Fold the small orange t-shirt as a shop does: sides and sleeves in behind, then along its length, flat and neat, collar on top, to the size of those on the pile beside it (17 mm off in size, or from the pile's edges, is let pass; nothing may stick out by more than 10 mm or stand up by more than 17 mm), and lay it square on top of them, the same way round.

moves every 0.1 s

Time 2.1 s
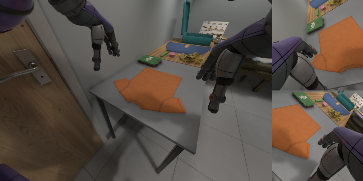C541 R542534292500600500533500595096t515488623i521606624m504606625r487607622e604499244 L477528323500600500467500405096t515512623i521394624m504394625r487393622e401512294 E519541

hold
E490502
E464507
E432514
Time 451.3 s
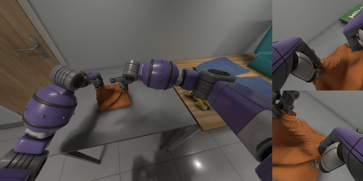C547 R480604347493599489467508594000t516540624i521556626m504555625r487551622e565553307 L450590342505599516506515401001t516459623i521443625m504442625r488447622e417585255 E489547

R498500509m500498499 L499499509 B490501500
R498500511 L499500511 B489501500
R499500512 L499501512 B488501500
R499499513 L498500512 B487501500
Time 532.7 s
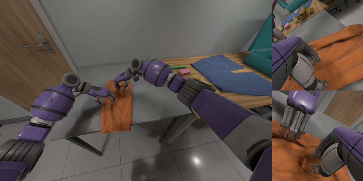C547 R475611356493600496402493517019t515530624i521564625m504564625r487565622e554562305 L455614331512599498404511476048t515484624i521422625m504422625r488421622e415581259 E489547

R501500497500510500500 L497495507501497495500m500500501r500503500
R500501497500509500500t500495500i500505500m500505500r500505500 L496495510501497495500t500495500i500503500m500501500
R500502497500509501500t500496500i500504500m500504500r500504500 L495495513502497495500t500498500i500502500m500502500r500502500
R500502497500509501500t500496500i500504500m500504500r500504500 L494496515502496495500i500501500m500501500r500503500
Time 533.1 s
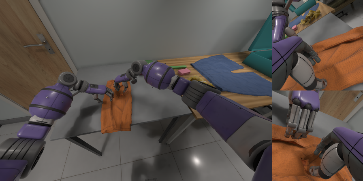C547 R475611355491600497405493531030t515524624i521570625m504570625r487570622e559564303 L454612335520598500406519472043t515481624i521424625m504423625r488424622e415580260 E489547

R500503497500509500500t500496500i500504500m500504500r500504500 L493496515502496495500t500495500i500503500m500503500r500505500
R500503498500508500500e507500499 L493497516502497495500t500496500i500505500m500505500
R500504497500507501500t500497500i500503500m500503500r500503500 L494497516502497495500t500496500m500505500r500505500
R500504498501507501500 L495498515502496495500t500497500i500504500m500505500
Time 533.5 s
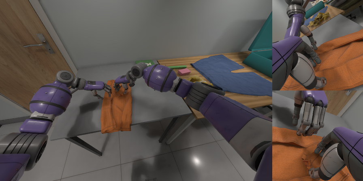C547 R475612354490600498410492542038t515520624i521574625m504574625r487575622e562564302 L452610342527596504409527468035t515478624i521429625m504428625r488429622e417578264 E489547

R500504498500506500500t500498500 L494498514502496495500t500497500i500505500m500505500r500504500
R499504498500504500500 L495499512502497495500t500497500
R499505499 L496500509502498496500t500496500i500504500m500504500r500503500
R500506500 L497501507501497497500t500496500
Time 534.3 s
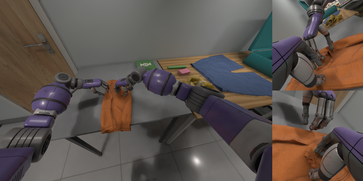C547 R475616353490599499413491548041t515519624i521575625m504575625r487576622e562567301 L449611350537592511416539462021t516472624i521436625m504435625r488436622e419576267 E489547

R500506500 L498506505501498497500t500496500i500504500m500504500r500503500
R500506500 L498507504501498498500t500499500i500501500m500501500
R500504500 L499506503501498498500t500497499i500502499m500502499r500502500
R501503500 L499506502t500499500i500501500m500501500
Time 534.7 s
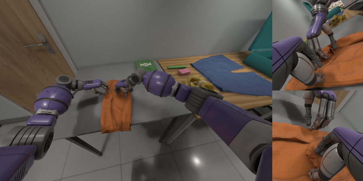C547 R475619353490599499413491548041t515519624i521575625m504575625r487576622e562568300 L448614352541590513419543461014t515468624i521440625m504439625r488439622e421576268 E489547

L500506501i500501500m500501500
L500505501501500500500t501496499i500503499m500501499
R500500500t500502500i500499500r500495500 L500506500t500499500i500501500m500501500
Rt500507500i500497500m500499500r500494500 L500506500t500499500
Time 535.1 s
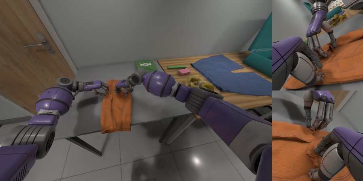C547 R475619353490599499413491548041t515519624i521575625m504575625r487576622e562568300 L448616353541590515419544460009t515465623i521442624m504441625r488440622e422576269 E489547

Rt501511498i500494499m500497499 L500506500t500496499i500502500m500501500
Rt501511498i500494499m500496499r500497500 L500506500t500500501i500499500m500499500
Rt501509498i500494499m500496499r500497500 L500505500t500499500i500501500m500501500r500505500
R500500501m500497500 L500503500t500502501i500498500m500499500r500500499
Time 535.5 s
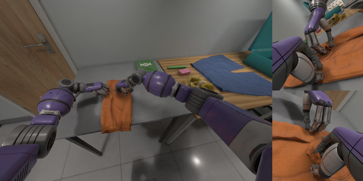C547 R475620353490599500413491548024t516531622i521568624m504571624r487569622e562568300 L448619353541590515419544460008t515464624i521442625m504441625r488441622e422576269 E489547

Rt500503500i500497500m500497500r500498500 Lr500499500
Rt500503500i500497500m500497500r500497500 Li500499500r500497500
Rm500497500
Rt500503500i500497500m500497500r500497500 Lt500501500
Rt500503499m500497500r500497500
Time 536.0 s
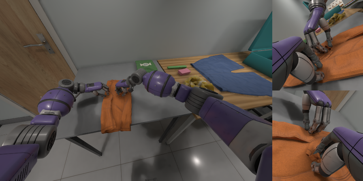C547 R475620354490599500413491548014t516536622i521563624m504566624r487564622e562568300 L448619353541590515419544460009t515465624i521441625m504440625r488440622e422576269 E489547

Rt500503499i500497499m500497500
R500499500t500503499m500497500r500497500 Lt499502501
Ri500498500
hold
Rt500501500i500498500m500499500r500499500
Rt500502500m500499500r500499500 Lt500501500
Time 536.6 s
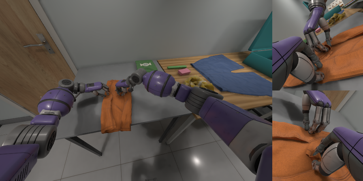C547 R475619354490599500413491548006t517540621i521559624m504562624r487560622e562568300 L448619353541590515419544460010t515466625i521441625m504440625r488440622e422576269 E489547

hold
Ri500499500m500499500r500498500
R500499500t499501500i500498500m500498500
Rt499501500
Rt500502500r500499500
Ri500499500m500499500r500499500
Rt500502500i500498500m500498500r500498500
R500499500
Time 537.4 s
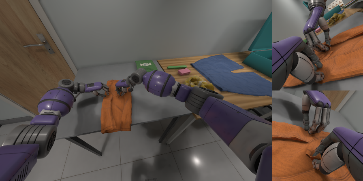C547 R475619354490599500413491548002t516542621i521557624m504560624r487558622e562568301 L448619353541590515419544460010t515466624i521441625m504440625r488440622e422576269 E489547

Rt500502500
Rt500503499i499497499m500498500r500498500
hold
Rt500503499
hold
hold
Rt500504499i500496499
Rm500499500r500499500
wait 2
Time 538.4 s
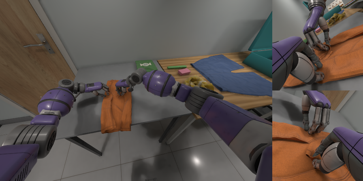C547 R475619354490599500413491548000t516543622i521557624m504557624r487554622e562568301 L448619353541590515419544460010t515466624i521441625m504440625r488440622e422576269 E489547

R500499500
R499497500m500499500
R500494500 Lt501502500
R500492500r500499500
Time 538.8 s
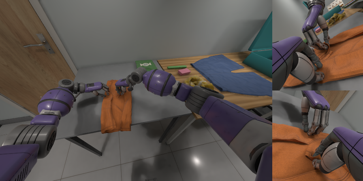C547 R475617353490599500413491548000t516543622i521557624m504557625r487554622e562567301 L448619353541590515419544460010t515466624i521441625m504440625r488440622e422576269 E489547

R500492500i500495499
R500491500t501505499 Lt500501500
R500491500
R500491500m500498499
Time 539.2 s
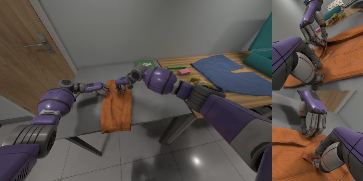C547 R475614354490599500413491548000t516543623i521557625m504556625r487553622e563566301 L448619353541590515419544460010t516466624i521441625m504440625r488440622e422576269 E489547

R500493500t500506498i500494498r500499500
R499495500
R498498500 Lt499501501
R497500499
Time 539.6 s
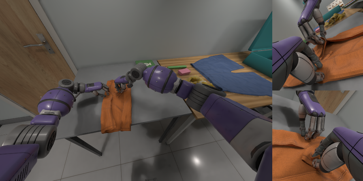C547 R475611354490599500413491548000t516543623i521556625m504556624r487552622e563565302 L448619353541590515419544460010t515466624i521441625m504440625r488440622e422576269 E489547

R496500499
R494500498
R493500498
R493500498
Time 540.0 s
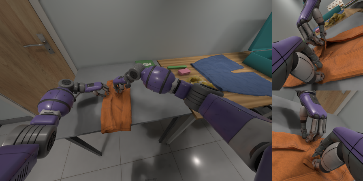C547 R472611353490599499413491548000t516543623i521556625m504556624r487552622e561565302 L448619353541590515419544460010t515466625i521441625m504440625r488440622e422576269 E489547

R493500498 Lt500501500
R493501498
R494502498
R495502498501500501500
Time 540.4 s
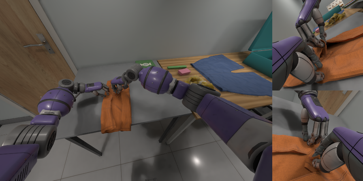C547 R469612352490599500413491548000t516543623i521556625m504556624r487552622e559566302 L448619353541590515419544460010t515466625i521441625m504440625r488440622e422576269 E489547

R495504498501500502500 Lt499501500
R495505498501500502500
R495506498501500502500
R495506498501500502500
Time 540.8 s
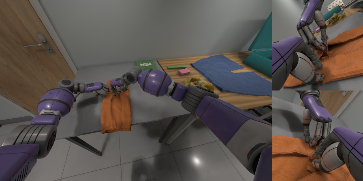C547 R467614351487599501413488548000t516543623i521556625m504556624r487552622e558568301 L448619353541590515419544460010t515466624i521441625m504440625r488440622e422576269 E489547

R496506499501500502500
R498506499
R499505500
R499505500
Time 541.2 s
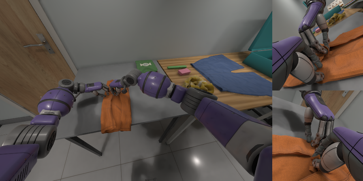C547 R466616351485599502413486548000t516543623i521556625m504556624r487552622e558569300 L448619353541590515419544460010t515466624i521441625m504440625r488440622e422576269 E489547

R499505500
R500505500e500499500
R500504500e501498501 Lt500501500
Lt501500500
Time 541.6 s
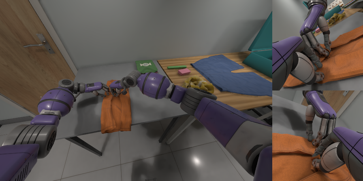C547 R466618351486599502413486548000t516543623i521556625m504556624r487552622e557569301 L448619353541590515419544460010t515466624i521441625m504440625r488440622e422576269 E489547

R500501500
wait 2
L499497500
R500500500499500499500 L497493499t500501500
R501500500499500498500t500503499i499496499m500499500r500501500 L496489498t499500500
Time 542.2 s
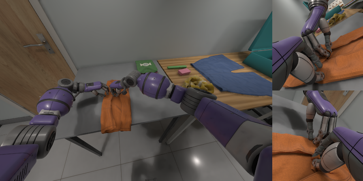C547 R466618351486599501413487548000t516543623i521556625m504556624r487552622e557569301 L447618352541590515419544460010t515466624i521441625m504440625r488440622e422576269 E489547

R501499500499500497500t500496501i500501500m500503501r500505500 L495486497
R501500499498500497500t499491501i500503500m500505501r500508500 L495486497
R501500499498500497500t500491502m500504501 L494487496
R501499499498500496500t500492501i500505500m500504500r500506500 L494489496
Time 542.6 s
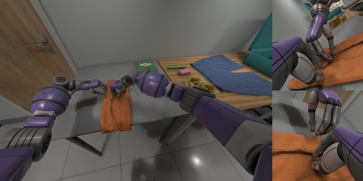C547 R467618350490600499413492548008t515536624i521559625m504560625r487559622e556568301 L445612351541590515419544460010t515466624i521441625m504440625r488440622e419576267 E489547

R500499499498500495500 L494491495499499500500i500499500
R500499499497501495500t500496500i500504500m500503500r500504500 L493492494499499501500
R500499500496502494500m500503500 L492493493499498502500t500501500m500499500r500499500
R500499500496503493500t500498500i500502500m500503500r500503500 L493493492498498503500
